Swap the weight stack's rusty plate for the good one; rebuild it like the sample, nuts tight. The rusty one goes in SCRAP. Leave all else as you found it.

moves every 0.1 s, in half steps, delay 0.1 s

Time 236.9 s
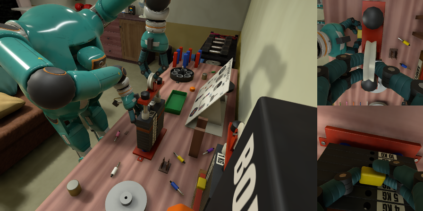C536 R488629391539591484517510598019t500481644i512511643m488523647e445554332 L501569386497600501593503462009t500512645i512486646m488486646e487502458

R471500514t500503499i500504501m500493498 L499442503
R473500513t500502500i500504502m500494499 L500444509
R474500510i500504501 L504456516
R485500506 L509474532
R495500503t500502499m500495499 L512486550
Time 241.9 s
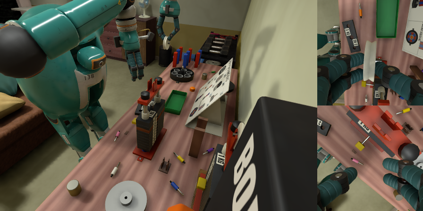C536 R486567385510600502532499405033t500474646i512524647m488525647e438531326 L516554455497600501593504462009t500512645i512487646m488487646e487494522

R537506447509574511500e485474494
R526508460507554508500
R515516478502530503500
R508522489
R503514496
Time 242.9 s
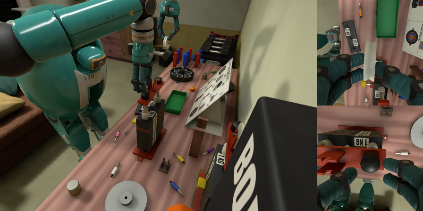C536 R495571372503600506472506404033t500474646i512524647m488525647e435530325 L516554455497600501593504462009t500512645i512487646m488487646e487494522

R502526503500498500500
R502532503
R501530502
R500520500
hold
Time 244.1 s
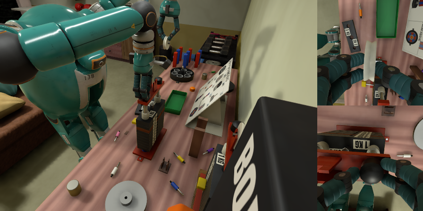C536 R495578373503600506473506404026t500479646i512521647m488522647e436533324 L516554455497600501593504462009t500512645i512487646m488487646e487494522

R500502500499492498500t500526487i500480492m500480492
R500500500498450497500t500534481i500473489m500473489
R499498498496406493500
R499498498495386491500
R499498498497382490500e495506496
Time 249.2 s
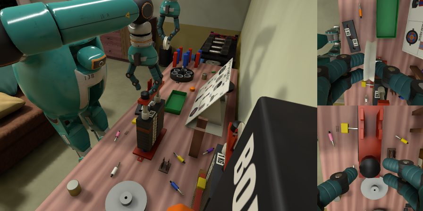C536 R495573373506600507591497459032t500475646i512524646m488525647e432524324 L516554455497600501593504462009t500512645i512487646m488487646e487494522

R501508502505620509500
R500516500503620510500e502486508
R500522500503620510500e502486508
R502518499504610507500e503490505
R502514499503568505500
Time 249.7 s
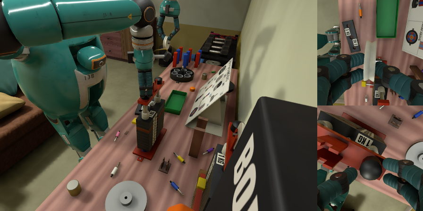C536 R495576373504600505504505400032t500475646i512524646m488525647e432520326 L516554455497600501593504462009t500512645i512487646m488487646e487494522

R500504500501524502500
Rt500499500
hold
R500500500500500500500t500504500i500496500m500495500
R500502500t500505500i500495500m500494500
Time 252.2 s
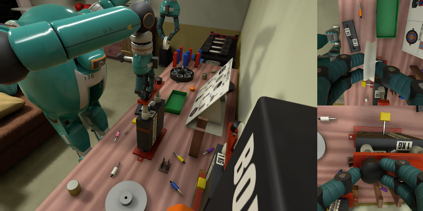C536 R495578372504599510517490598023t500480645i512520647m488520647e433533323 L516554455497600501593504462009t500512645i512487646m488487646e487494522

R502500503498380492500
R500500504498380492500
R500500504497380490500e507508505
R500500504497380490500
R500500504496382493500
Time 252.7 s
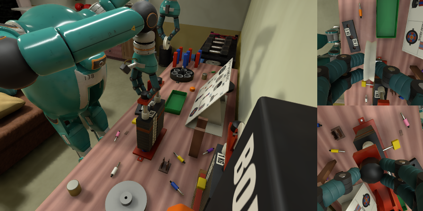C536 R495578372502600509419496559023t500480645i512520647m488520647e435535324 L516554455497600501593504462009t500512645i512487646m488487646e487494522

R500500504496382493500t500513496i500488496m500487496e507506505
R499500503498388492500t500515495i500487496m500486495
R499500503499430494500
R499500503499474498500t500513496i500489497m500489496
Rt500511496i500491497m500490496
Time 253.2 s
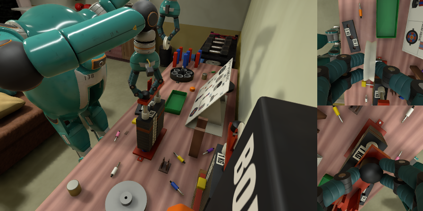C536 R495577373501600507405504468023t500479645i512519646m488519647e437537325 L516554455497600501593504462009t500512645i512487646m488487646e487494522

Rt500513495i500489496m500489496
Rt500511496i500491497m500491497
Rt500504499i500497499m500497499
R501496502500508500500t500499500i500501500m500501500
R500488500502550503500t500498500i500502500m500502500
R500482500504594507500t500497500i500503500m500503500e495482498
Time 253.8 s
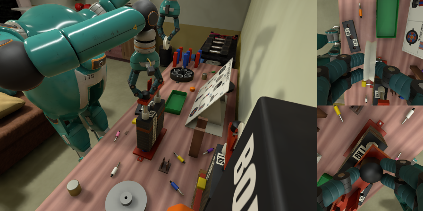C536 R495577373501600507404503472026t500478646i512521647m488521647e437537325 L516554455497600501593504462009t500512645i512487646m488487646e487494522

R500478500504614507500t500497500e495476498
R499480498505618509500t500498500i500502500m500503500e494478497
R499488498505618509500e492484498
R499496498503618510500e492486498
R499500498503620510500
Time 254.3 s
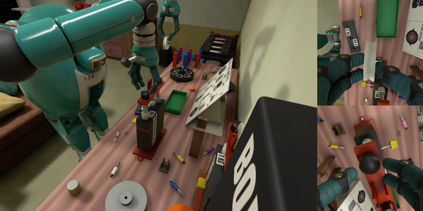C536 R495572373502600510429495570032t500475646i512524646m488524647e435532324 L516554455497600501593504462009t500512645i512487646m488487646e487495522

R499504498505620509500
R499498498504618507500
R498498501505618509500e489482497
R498500501505618509500
R498500501505620509500
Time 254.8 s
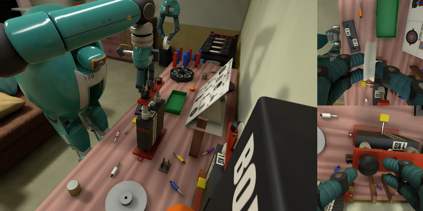C536 R495573372505599510532489594033t500475646i512524647m488525647e433529323 L516554455497600501593504462009t500512645i512487646m488487646e487494522

R498500501503620510500e496484500
R500498500505620509500
R500500500505618509500
R498500501505618509500e496480505
R499500503503620510500
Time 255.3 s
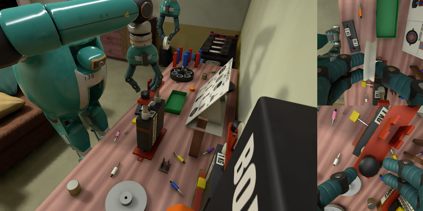C536 R495573373506599508599493513033t500475646i512524647m488525647e432525323 L516554455497600501593504462009t500512645i512487646m488487646e487495522

R501498502502620508500 Lt500487495i500513494m500514494
R502502499505618509500e501482506
R502502499504618507500
R500508500504618507500
R501514502505618509500 Lt500485494m500512495
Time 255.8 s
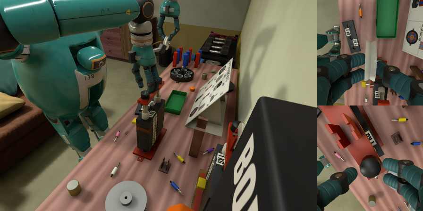C536 R495573373505600505556501417033t500475646i512524647m488525647e432520325 L516554455496600501593504462009t500513646i512488646m488488646e487495522

R500520500505618509500e502490508
R500522500504610507500e501488506
R500512500502570503500
hold
R501498502500504500500
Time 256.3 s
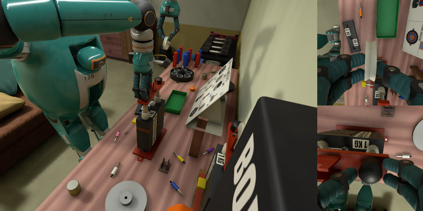C536 R495578373503600505473506404032t500475646i512524647m488525647e432518326 L516555455496600501593504462009t500513646i512488646m488488646e487495522

R500500500
Rt500504500i500496500m500495500
R500502500t500505500i500495500m500494500
R501502502501500502500t500505500m500494500
Rt500500499i500495500m500494500
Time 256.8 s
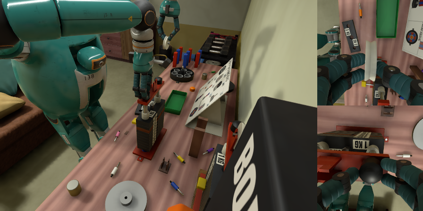C536 R495577373503600505472506404026t500478646i512521647m488521647e432518327 L516554455497600501593504462009t500513646i512488646m488488646e487495522

R500502500500490500500t500506498i500496499m500495498
R500502500498450497500t500512496i500491497m500490496 Lt500484493i500511496
R500502500496406493500t500517494i500488496m500488495
R500500500497386490500
R500500500498382492500t500516494i500488496m500487496e496512493
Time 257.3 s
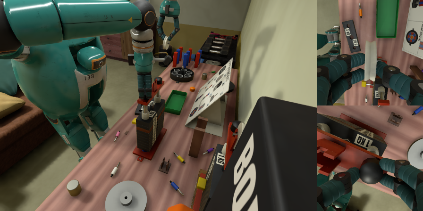C536 R495578373504600505519504402023t500479645i512520646m488519647e433520326 L516554455497600501593504462009t500513646i512487646m488488646e487495522

R500500500498382492500
R500500500497382490500
R500500500497382490500
R502500499495380491500e499512494
R502500499497380490500
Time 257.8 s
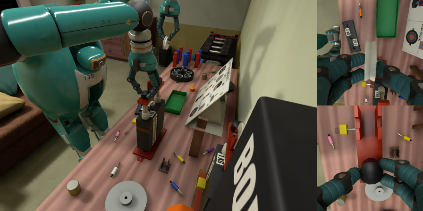C536 R494578373505600507596497473023t500480645i512520647m488520647e432525324 L516554455497600501593504462009t500513646i512487646m488488646e487494522

R503500501497382490500
R503500501497380490500
R503500501497380490500e502512499
R504500503497380490500
R504500503499382489500
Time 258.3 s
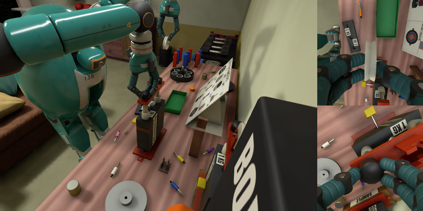C536 R495577372504599509566490574023t500480644i512520647m488520647e432529323 L516554455497600501593504462009t500513646i512487646m488488646e487495522

R502500503499382489500
R502500503499382489500i500486495m500486495e505512502
R502500503498380492500
R500500504498380492500
R500500504498382492500e506510503
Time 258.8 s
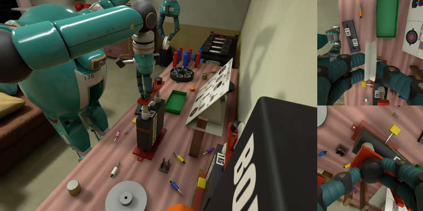C536 R495577372502600509462492592023t500480644i512520647m488520647e434532323 L516554455497600501593504462009t500513646i512487646m488488646e487494522

R500500504498382492500
R500500504498382492500
R500500504498380492500
R499500503498380492500e505506502
R499500503498390492500
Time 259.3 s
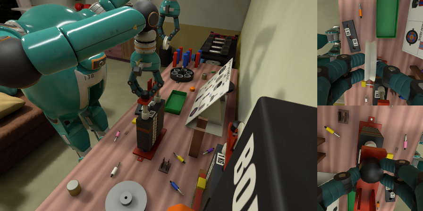C536 R495577373501600508400500507023t500480645i512520646m488519647e436536325 L516554455497600501593504462009t500513646i512487646m488488646e487494522

R499500503500430496500
R499500503499474498500
hold
hold
Rt500511497i500490497m500490497
R500496500503510501500t500504499i500497499m500497499
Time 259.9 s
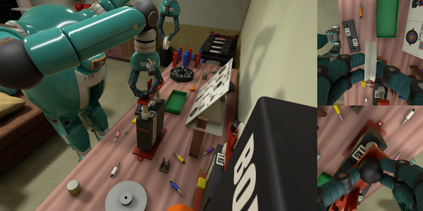C536 R495577373501600506406503465023t500479645i512520646m488519647e437536325 L516554455497600501593504462009t500513646i512487646m488488646e487495522

R500488500502550503500t500499500i500501500m500501500
R500480500503594505500t500498500i500502500m500502500e496480500
R500474500504614507500t500497500i500503500m500503500e493474499
R500478500505618509500e494476501
R499492498504620511500i500503500m500504500e495484498
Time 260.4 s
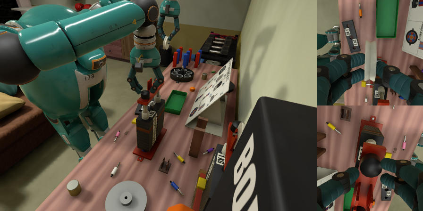C536 R495574373501600508403500522028t500477645i512522647m488521647e436533324 L516554455497600501593503462009t500513646i512487646m488488646e487494522

R501496497503620510500m500502499e492486498
R499500498503618510500
R497498499502618508500
R497504499503620510500e491486496 Lt500484492i500511496m500511496
R500502500505620509500
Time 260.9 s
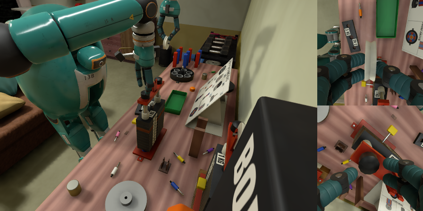C536 R495572373503599510477491597032t500475646i512525647m488524647e434530324 L516554455497600501593504462009t500513646i512487646m488488646e487494522

R500498500504618507500
R498498501503618510500e493482499
R498500501503620510500
R498500501503618510500
R500500500504618507500e495482503
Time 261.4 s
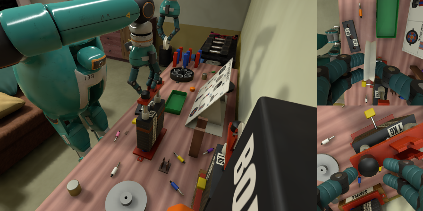C536 R495572373505599509577490563032t500475646i512525647m488524647e432525324 L516554455497600501593504462009t500513645i512487646m488487646e487495522

R500500500504620507500
R500498500503620510500
R501500502503618510500e500480509
R501500502504618507500
R501500502504620507500
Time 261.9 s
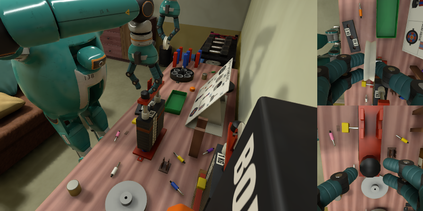C536 R495573373505600507591498459032t500475646i512525647m488524647e432520325 L516554455497600501593504462009t500513645i512487646m488487646e487494522

R500510500505618509500e504488507
R500516500503618510500e502484508
R500520500503618510500e502488508
R503518501502610508500e501490506
R500514500503570505500
